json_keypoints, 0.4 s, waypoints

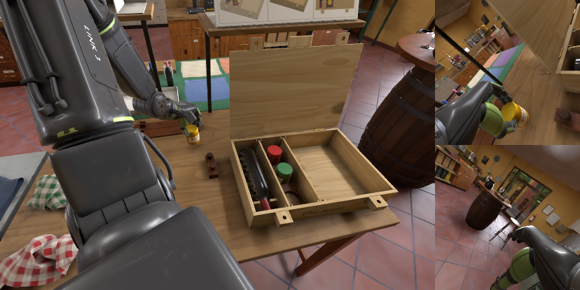R 404 -442 228, 41 4 -91, 90 11 41, 96, tips 15 -12 123, 21 106 124, 4 106 125, -13 107 122, -28 104 102. L 291 545 101, 15 8 -99, -88 -46 -16, 39, tips 15 -20 124, 24 -72 125, 6 -75 125, -10 -43 56, -22 -41 50. Base. Head 55 45. Camera 67 67 537, 41 58 -71, 82 -58 0
{"right": {"points": [354.4, -446.7, 336.9, 351.3, -448.2, 203.7, 456.2, -435.6, 251.6], "thumb": [15.0, -12.1, 123.1], "index": [21.1, 105.7, 124.2], "middle": [4.0, 106.4, 125.3], "ring": [-12.5, 106.7, 121.6], "little": [-28.1, 104.4, 102.2]}, "left": {"points": [273.5, 536.2, 219.1, 265.4, 531.9, 95.9, 316.6, 558.6, 105.5], "thumb": [14.9, -20.1, 124.1], "index": [24.3, -71.9, 125.4], "middle": [6.2, -75.4, 125.1], "ring": [-9.9, -43.2, 55.8], "little": [-21.7, -41.5, 50.4]}, "base": [0.0, 0.0, 0.000], "head": [0.958, 0.786]}

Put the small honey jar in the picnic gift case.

{"right": {"points": [352.7, -446.8, 337.4, 349.7, -448.3, 204.2, 454.6, -435.7, 252.1], "thumb": [14.9, -12.0, 123.1], "index": [21.1, 105.6, 124.3], "ring": [-12.6, 106.7, 121.6]}, "left": {"points": [265.3, 492.8, 278.9, 262.3, 493.3, 156.9, 305.8, 492.9, 163.8], "thumb": [16.4, -42.9, 118.1], "index": [22.7, -60.5, 122.7], "middle": [5.9, -65.7, 122.3], "ring": [-10.0, -43.4, 55.7], "little": [-20.9, -41.5, 51.1]}}
